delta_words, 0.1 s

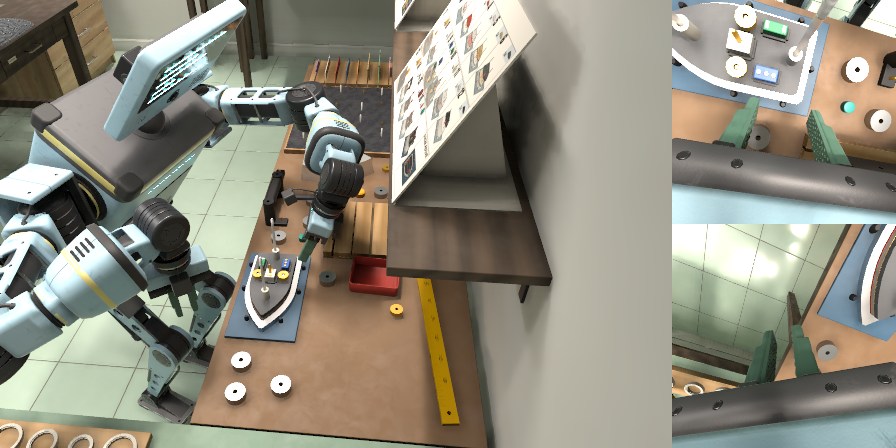R -294 753 646, -1 100 1, 88 0 48, 19. L -74 776 840, -38 92 5, 9 -2 100, 56. Base. Camera 862, -1 65 76, 100 1 0

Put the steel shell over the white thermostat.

R up 1 tipaway 0 L right 12 up 9 away 51 tipright 4 open 33 B500500500
